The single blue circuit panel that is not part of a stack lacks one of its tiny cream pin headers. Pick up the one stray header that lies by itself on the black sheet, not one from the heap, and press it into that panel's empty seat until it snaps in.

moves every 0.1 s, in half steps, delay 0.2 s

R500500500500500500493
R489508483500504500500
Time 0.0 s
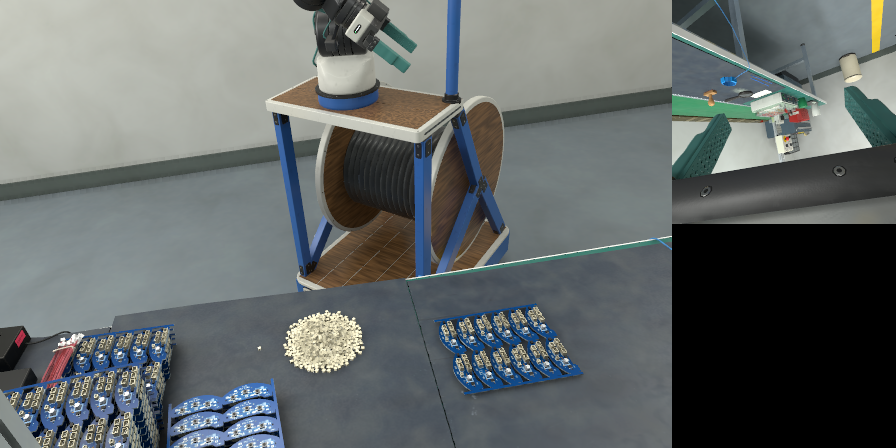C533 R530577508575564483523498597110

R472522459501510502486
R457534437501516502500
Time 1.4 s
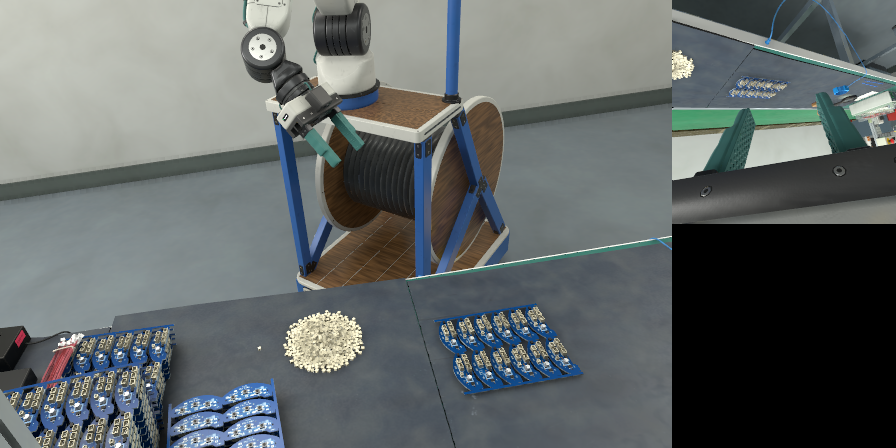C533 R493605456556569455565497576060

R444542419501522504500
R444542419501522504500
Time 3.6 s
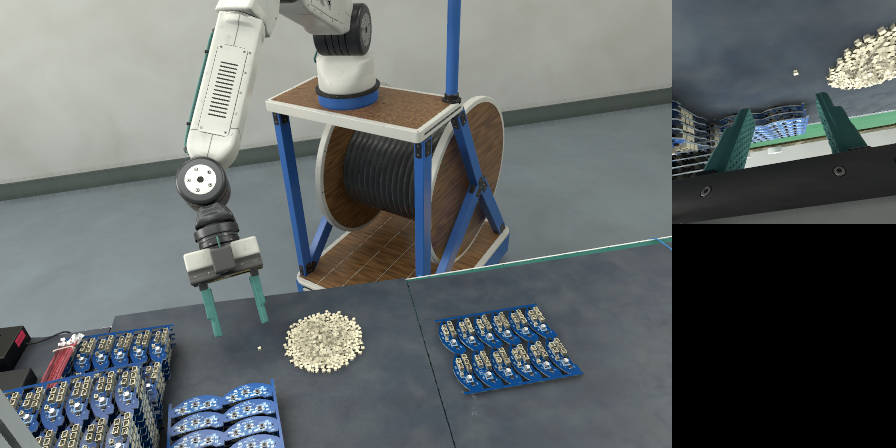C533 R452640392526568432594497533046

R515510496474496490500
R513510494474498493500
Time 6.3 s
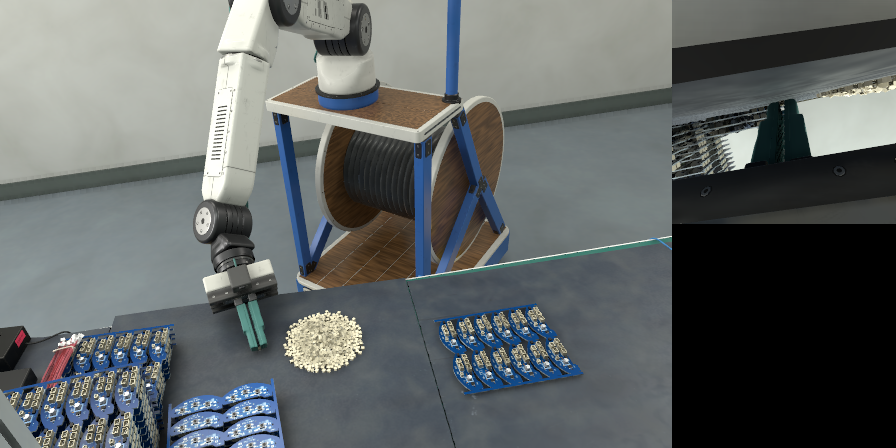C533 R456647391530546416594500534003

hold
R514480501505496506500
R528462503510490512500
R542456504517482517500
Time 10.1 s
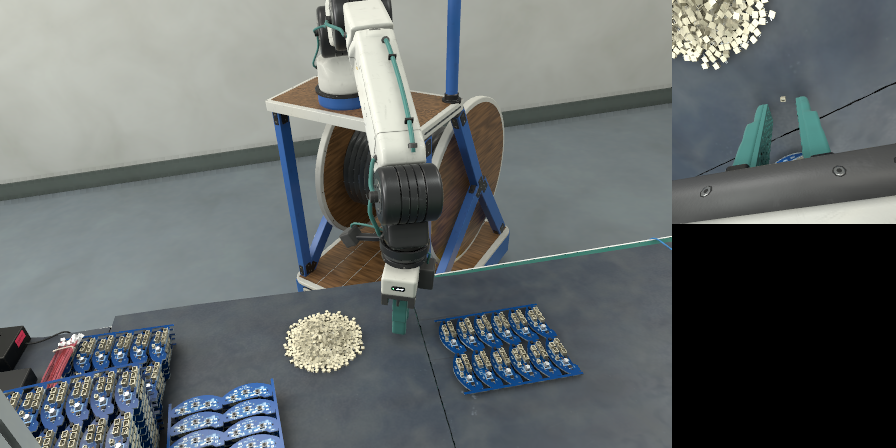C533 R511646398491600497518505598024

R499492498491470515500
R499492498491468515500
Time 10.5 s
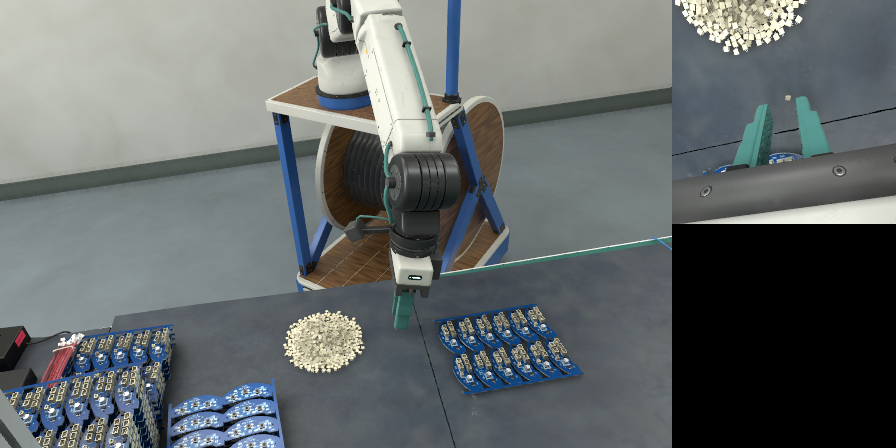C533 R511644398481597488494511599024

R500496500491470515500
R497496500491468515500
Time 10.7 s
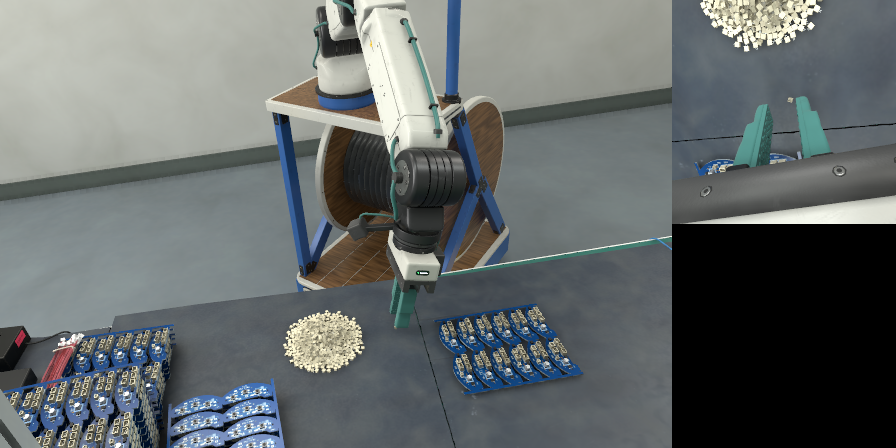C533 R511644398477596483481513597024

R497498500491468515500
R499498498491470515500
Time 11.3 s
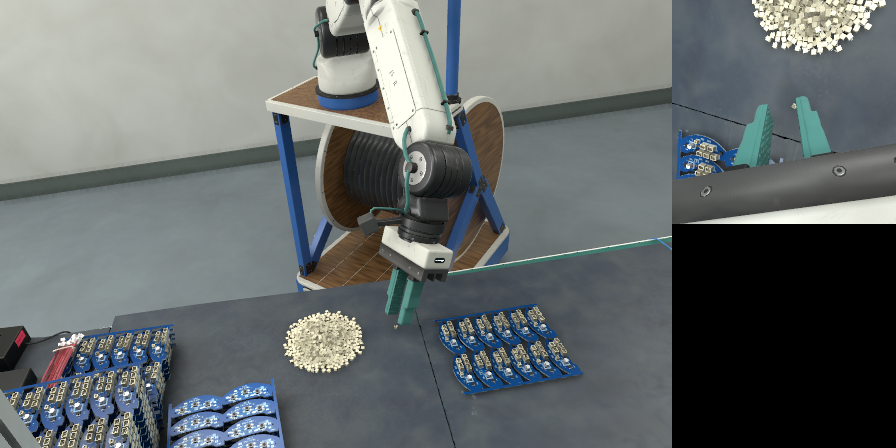C533 R510643397470588464445515582024

R497500500491468515500
R499500498491470515500
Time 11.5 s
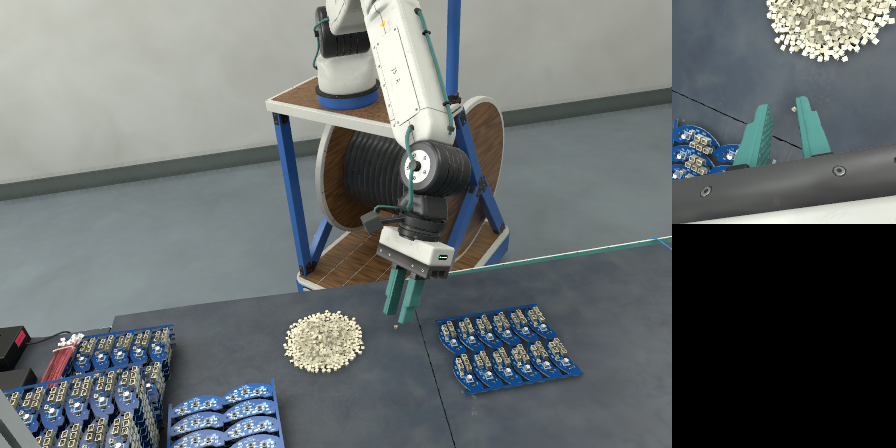C533 R510643397470585458435514575024

R499500498491470515500
R497502500493468516500
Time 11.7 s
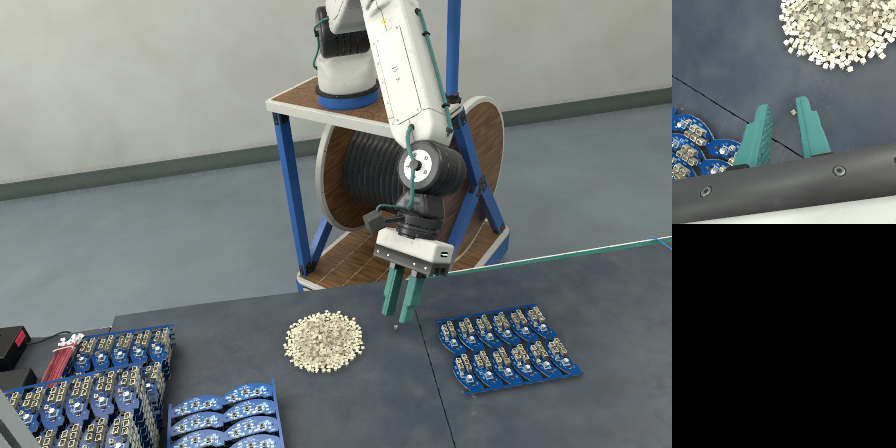C533 R510643397470582451426513566024

R497504500493470516500
R499504498491470515500
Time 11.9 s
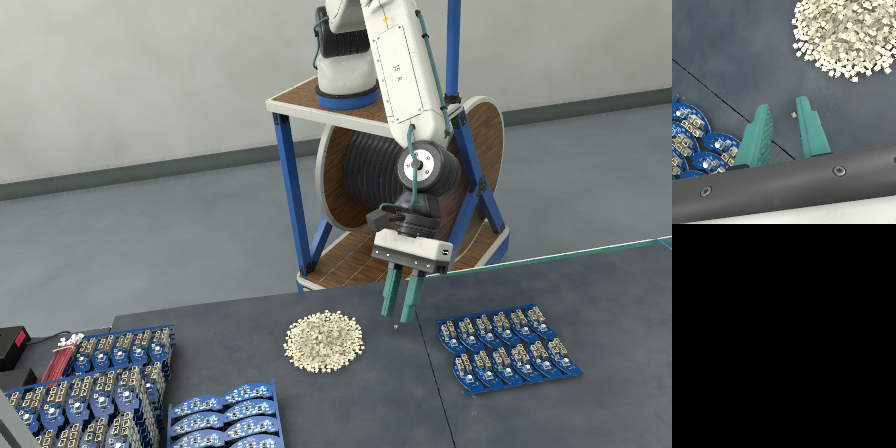C533 R509643397472579445418509556024

R499504498491470515500
R497508500493472513500
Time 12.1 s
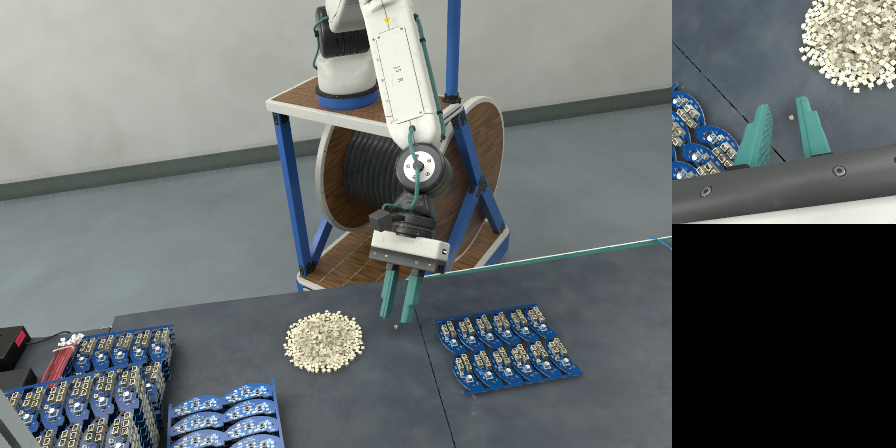C533 R509644397474576440412506546024

R500512500493476511500
R500514500495484507500
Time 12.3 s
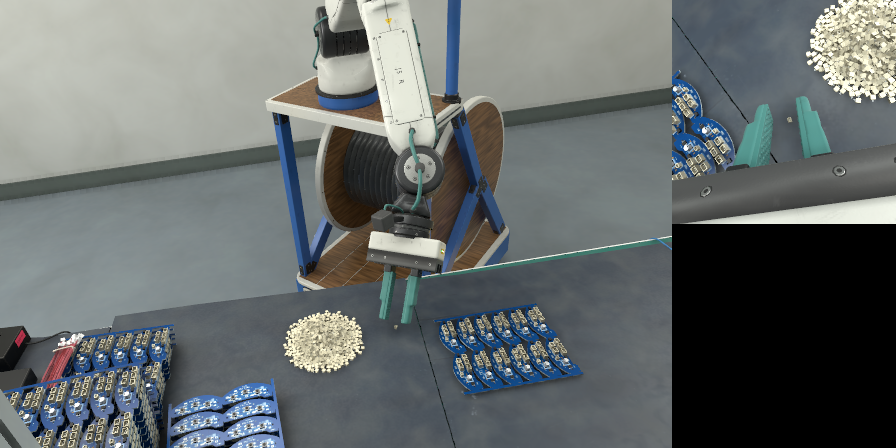C533 R509645397477573435407502536024

R500512500
hold
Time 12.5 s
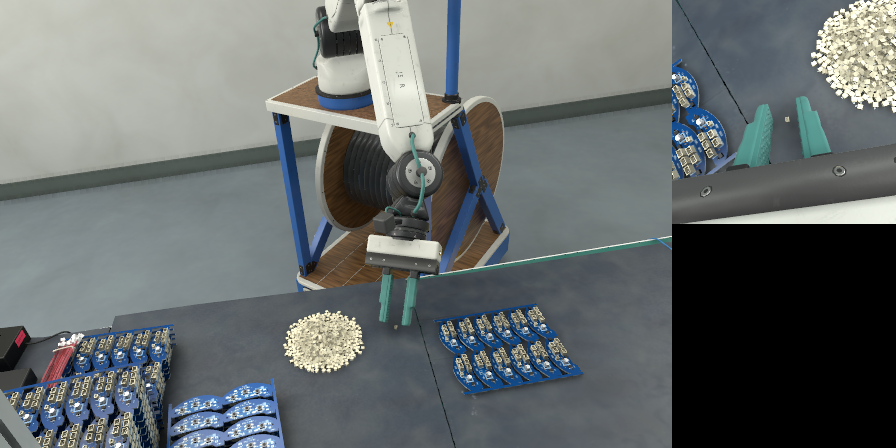C533 R509646397479571432405501530024

R500502500
hold
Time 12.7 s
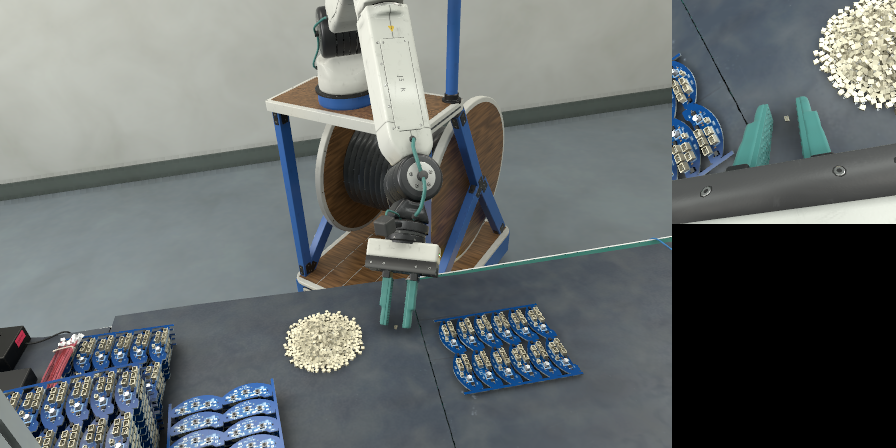C533 R509647397479571432404500530024

hold
R500498500501500502490
hold
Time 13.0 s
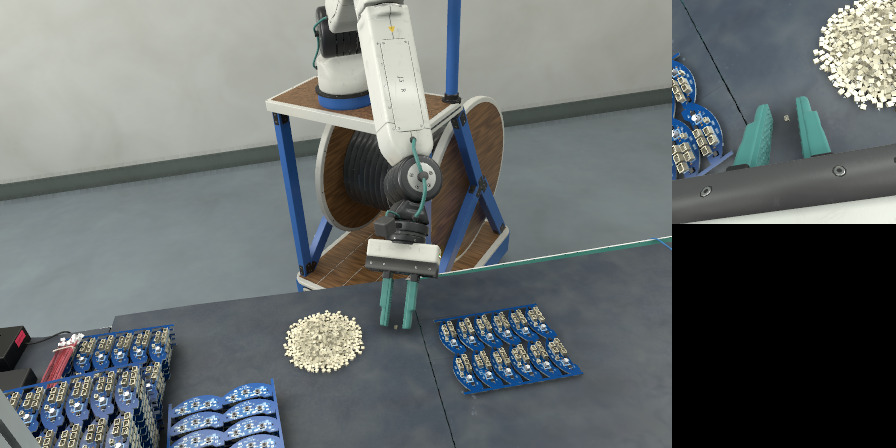C533 R509647397479571432405500530024

hold
R497500500
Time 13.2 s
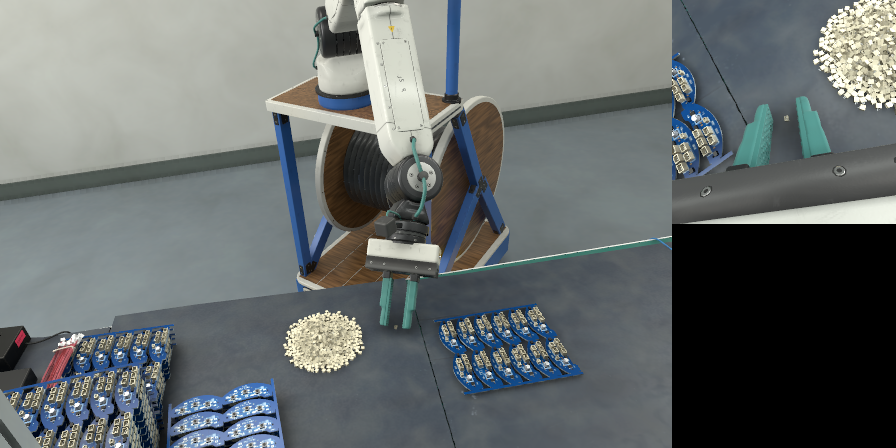C533 R509647397479571433405500530024

R498500501500500500486
R500500500
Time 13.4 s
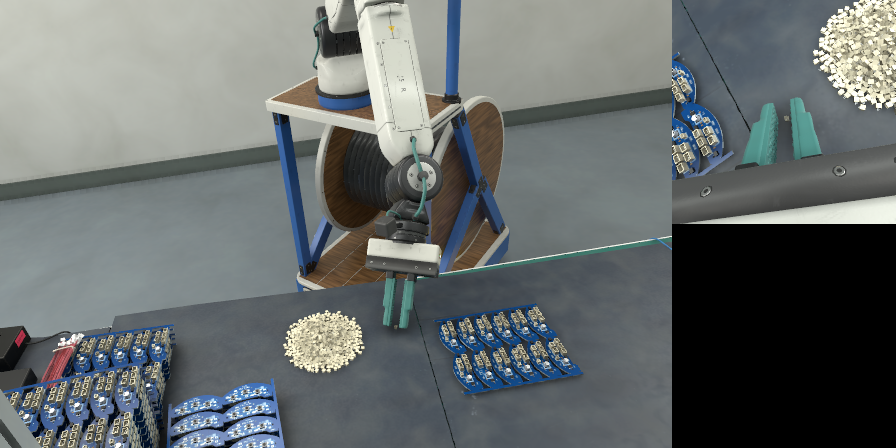C533 R509647397479571433405500530014

hold
hold
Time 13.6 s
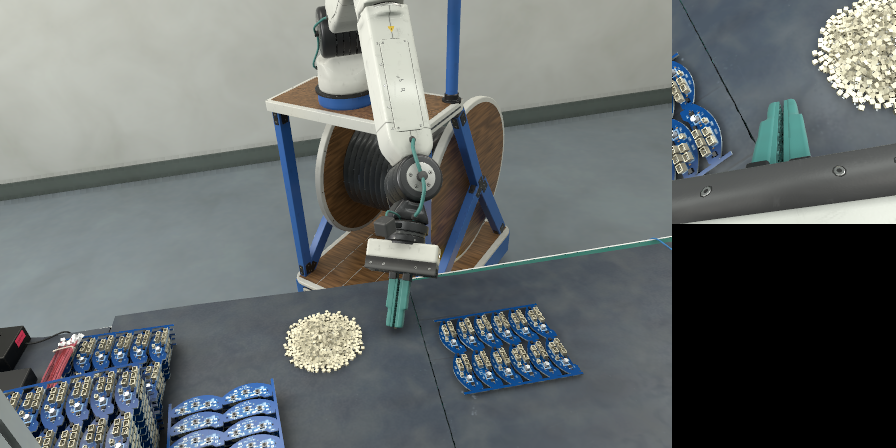C533 R509647397479571433405500530002

hold
R522484498500492500500
R548468492500482500500
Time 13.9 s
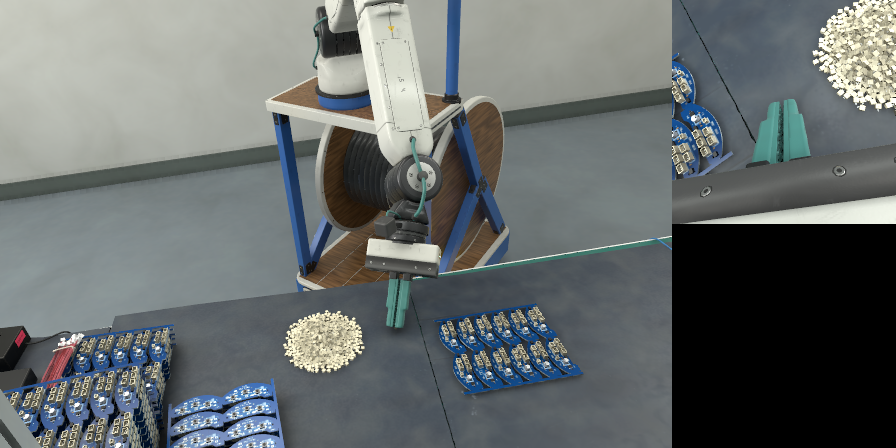C533 R509647397479571433405500530002

R572460487500472500500
R588464488500466500500
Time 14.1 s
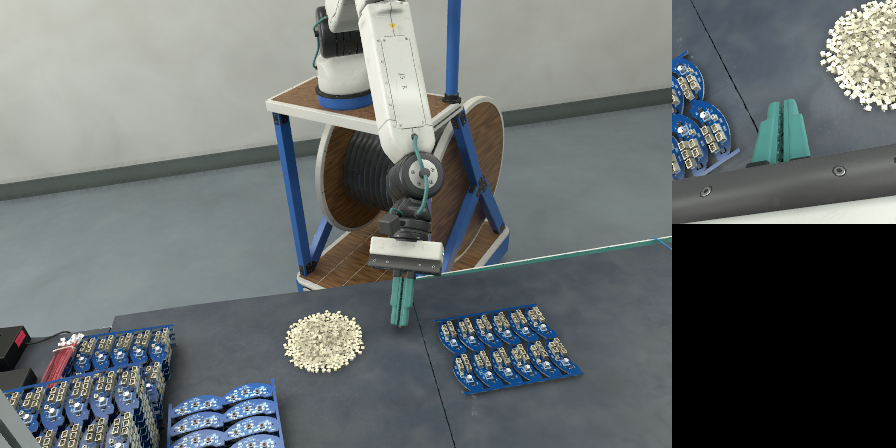C533 R514644396483571431403499523002

R592464487499464498500
R584466486499466498500
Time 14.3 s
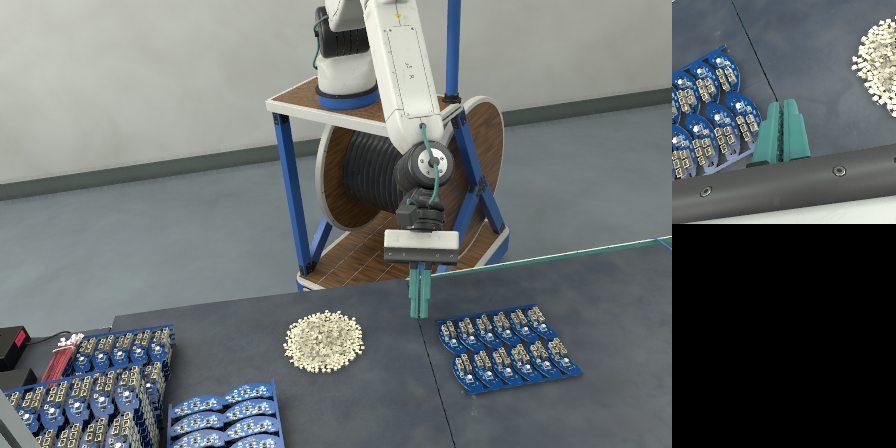C533 R524640394492571430401499511002

R565474488500474500500
R543484493500482500500
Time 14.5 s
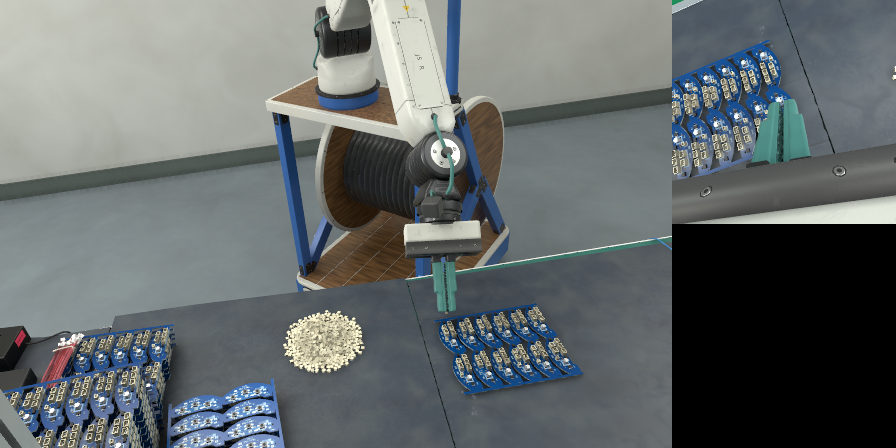C533 R533636393501570429400500498002

R520492496
R506496498
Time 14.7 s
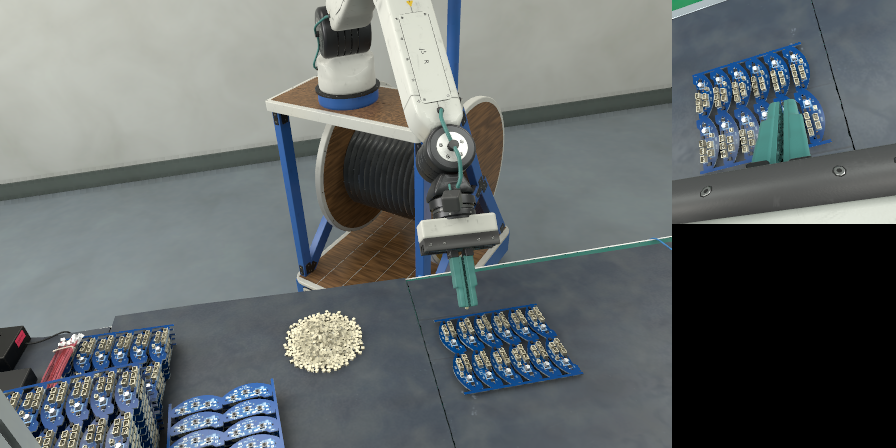C533 R538634392506570429400499491002

hold
hold
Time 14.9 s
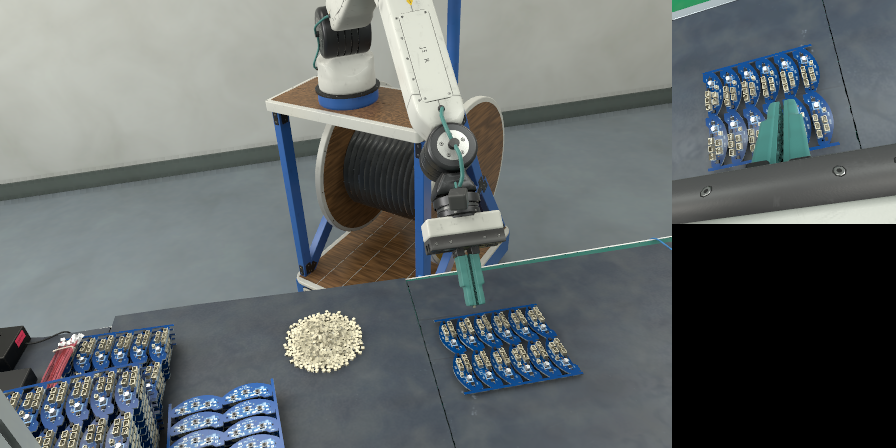C533 R539634392507570429401500490002

R499508486
R499514470501500502500
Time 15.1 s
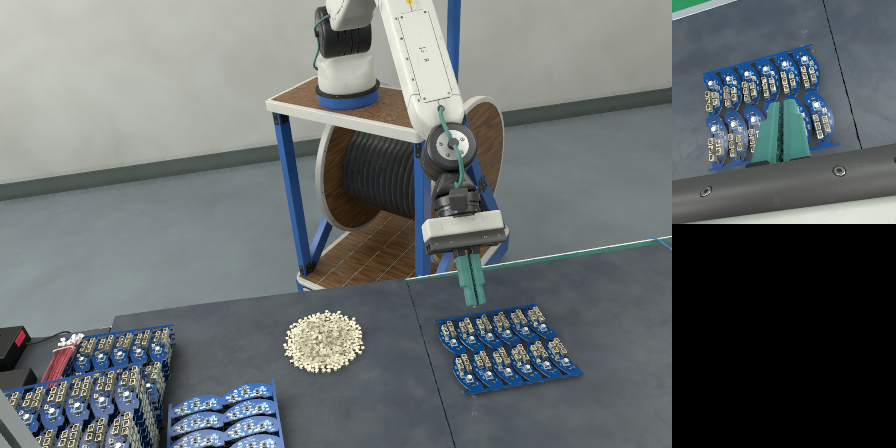C533 R539634392507570429401500490002

R497518461500500503500
R498516460500500503500
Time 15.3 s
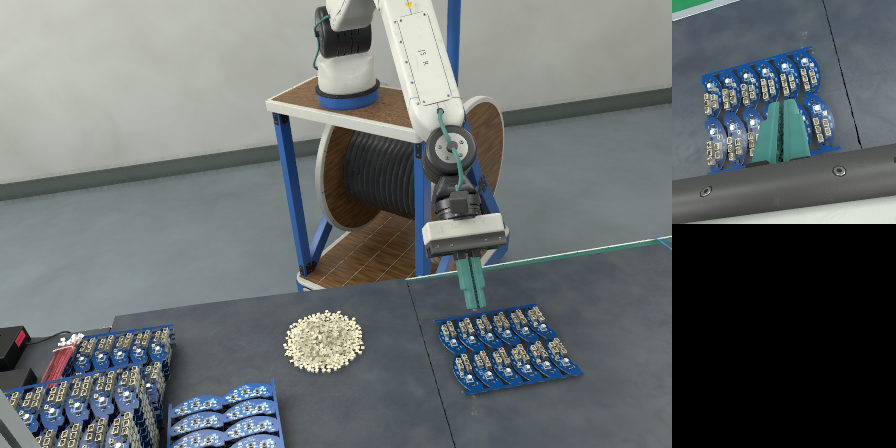C533 R539636389506571429401499490002

R497516458501500502500
R497514458
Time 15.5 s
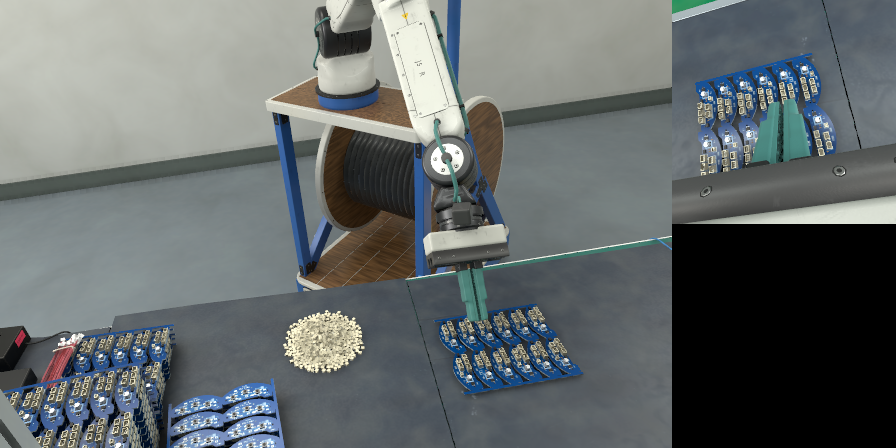C533 R538638384506571429401498490002

R497516461500498500500
R497516461500496497500
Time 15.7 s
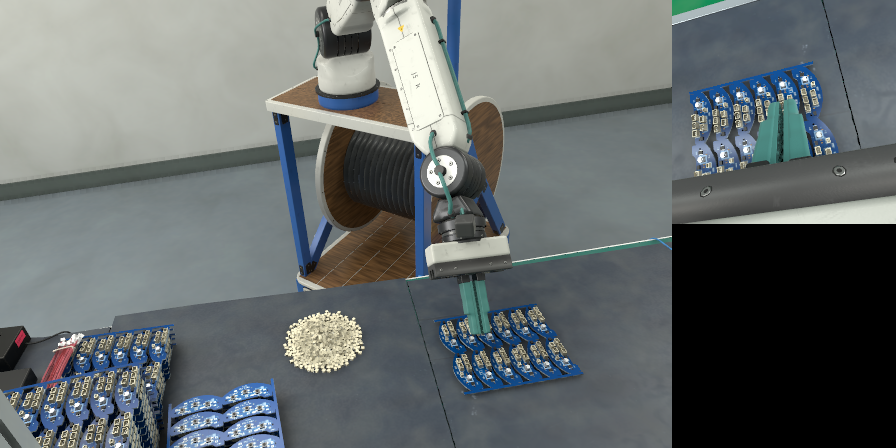C533 R538639380505571430401498490002

R497514464500496497500
R499512470499496498500
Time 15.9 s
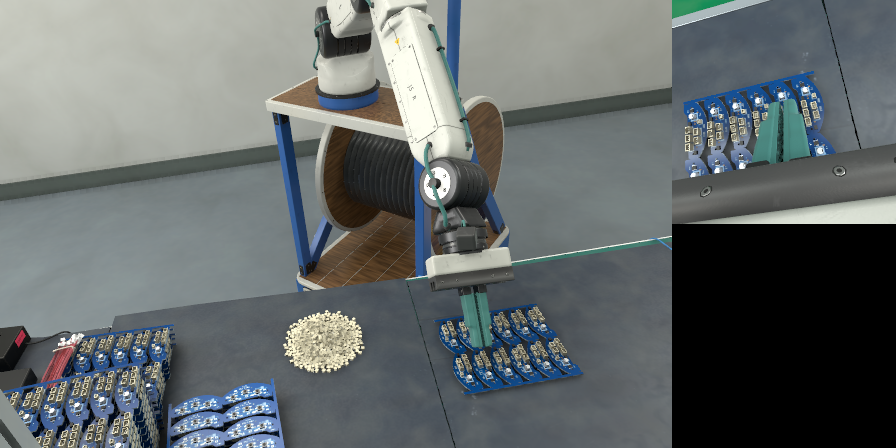C533 R538641376507571430401499489002

R500512482499496498500
R498510491
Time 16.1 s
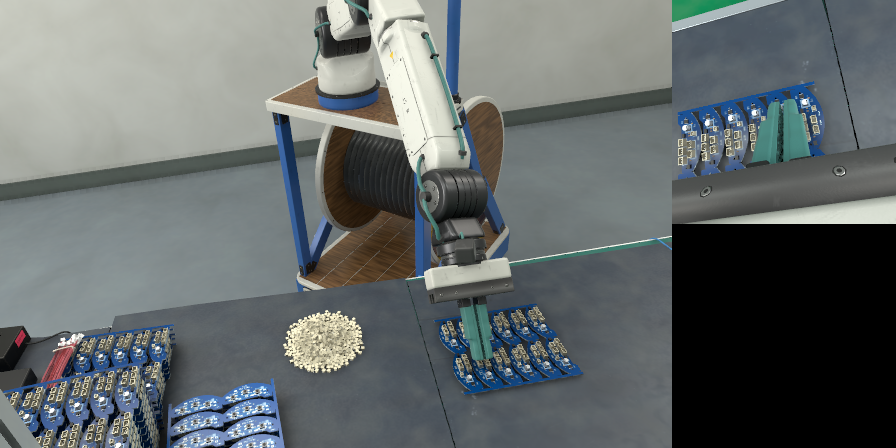C533 R538643372508571430401499487002

R500504497
hold
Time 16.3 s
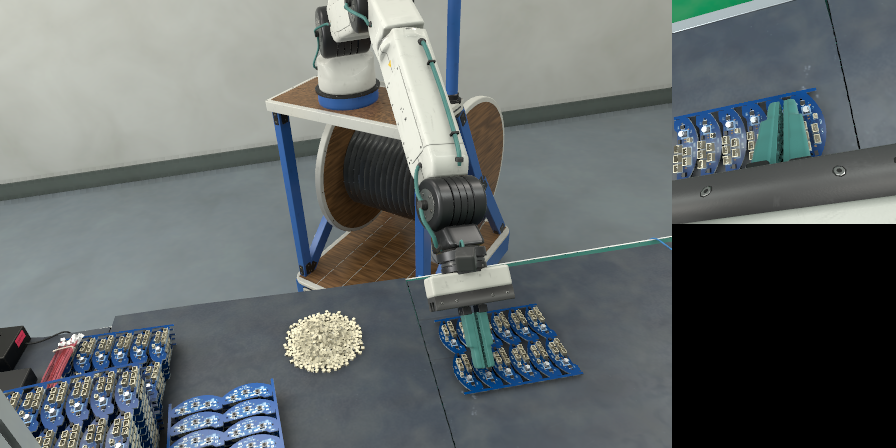C533 R537644371509571430401500486002

hold
hold
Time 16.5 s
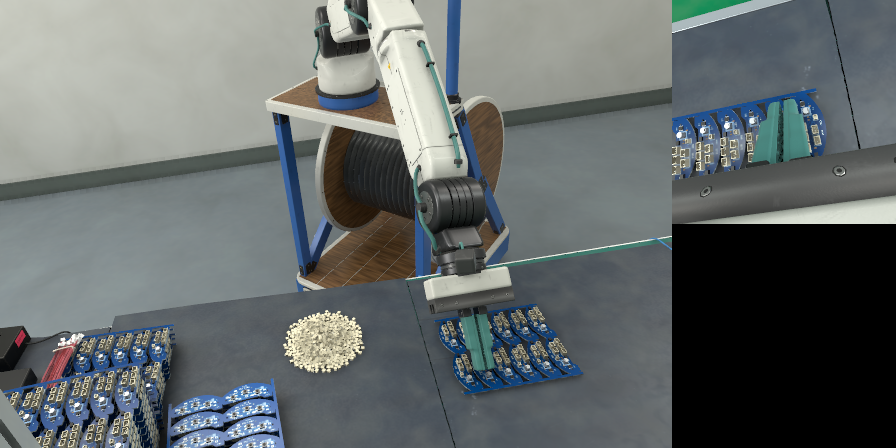C533 R538644371509571430401500486002

R498504501
R498508501
R498508501
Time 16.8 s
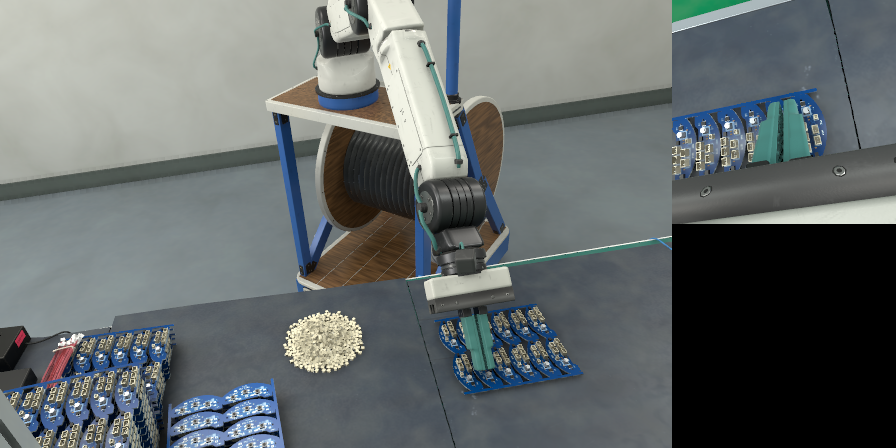C533 R538644371509571430401500486002

R498506501
R498506501
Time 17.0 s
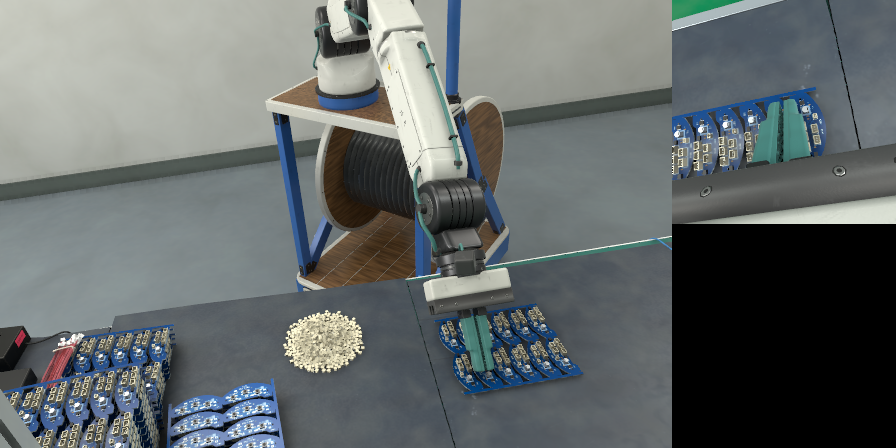C533 R537645371509571430401500486002

R500506500
R500508500
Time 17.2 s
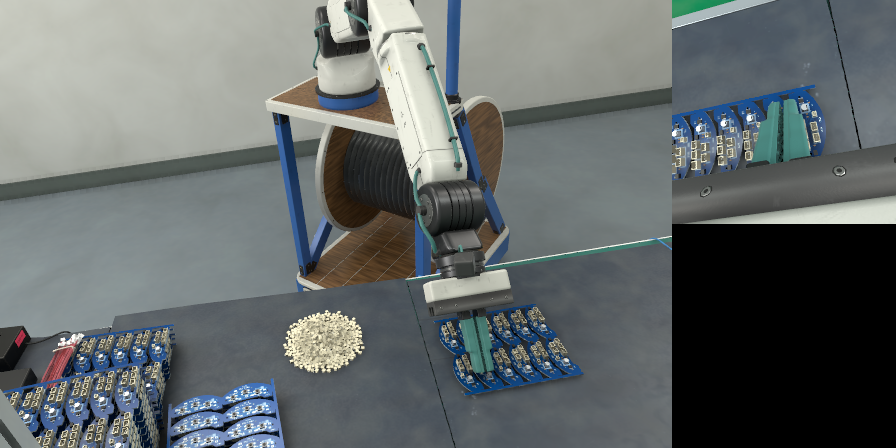C533 R537646371509571430401500486002

R501510502
hold
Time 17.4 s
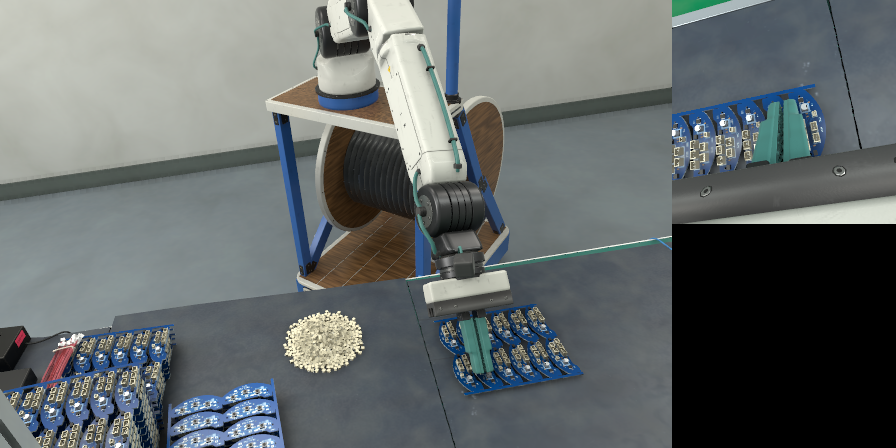C533 R537646371510571430401500486002

hold
R500506500
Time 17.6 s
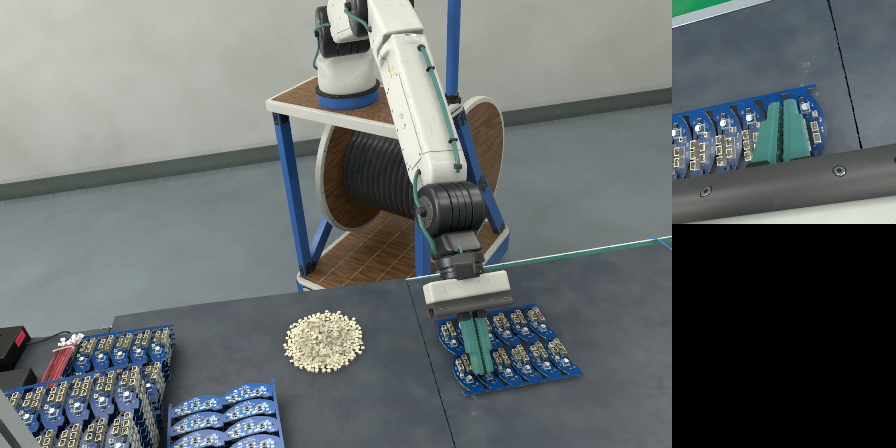C533 R537646371509570430401500486002

R500502500
R500498500
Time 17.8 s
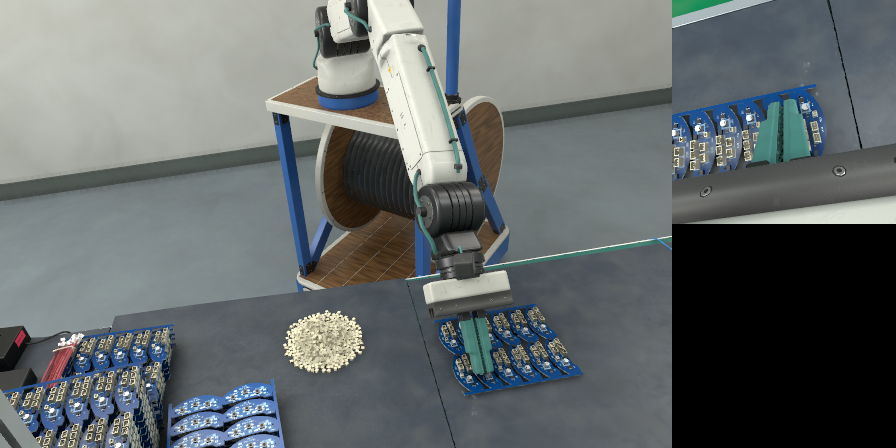C533 R537646371509570430401500486002

R500496500
hold
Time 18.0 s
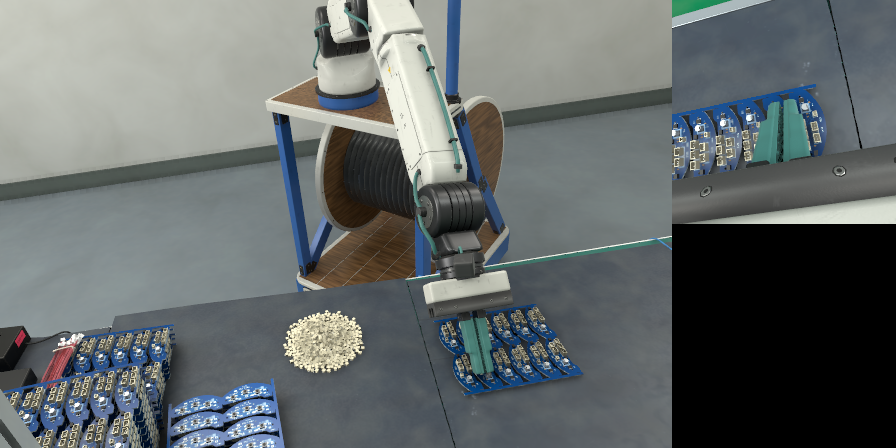C533 R537646371509571430401500486002

hold
hold
